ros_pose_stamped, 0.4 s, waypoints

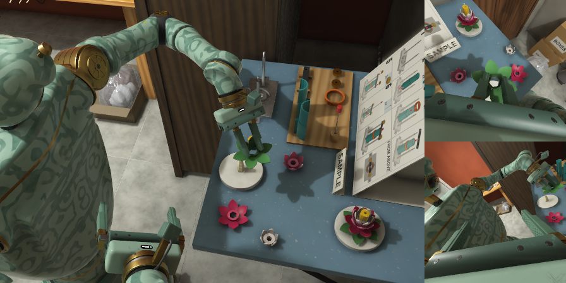R 344 -78 1223, -48 82 -31, 85 35 -40, 110. L 465 265 996, 46 -45 -76, -71 -70 -1, 27. Camera 629 -407 1946, -22 56 -80, 96 29 -7
right_pose: {position: {x: 0.3443, y: -0.0782, z: 1.2232}, orientation: {x: -0.542, y: -0.600, z: -0.175, w: 0.561}}
right_gripper: {position: 0.1100}
left_pose: {position: {x: 0.4654, y: 0.2654, z: 0.9955}, orientation: {x: 0.866, y: -0.365, z: 0.319, w: 0.127}}
left_gripper: {position: 0.0273}

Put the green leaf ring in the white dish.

right_pose: {position: {x: 0.3441, y: -0.0783, z: 1.2232}, orientation: {x: -0.543, y: -0.601, z: -0.176, w: 0.560}}
left_pose: {position: {x: 0.4257, y: 0.2814, z: 0.9846}, orientation: {x: 0.858, y: -0.383, z: 0.313, w: 0.135}}
left_gripper: {position: 0.0002}
